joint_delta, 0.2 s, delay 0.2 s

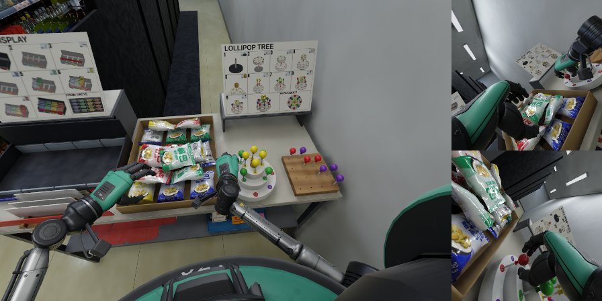R joints -2 13 -39 98 -53 -58 48, 455 -113 93, 41 -41 -82, 91 13 39, 32, tips 14 24 124, 24 71 125, 6 71 125, -10 41 59, -22 40 53. L joints -26 23 4 121 75 -39 -58, 388 161 187, 43 -36 -82, -62 54 -57, 64, tips 15 -7 124, 21 -86 125, 4 -86 125, -12 -87 121, -27 -89 109. Torso joints 427. Base. Camera 77 -16 675, 62 -13 -77, -21 -98 0

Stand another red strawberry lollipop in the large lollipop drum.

R507510511631571421381502t501499500i500500500m500501500r500499506l501499506 L500500500499500500500499t501500500i500499500m499500500r500500500 B500500500
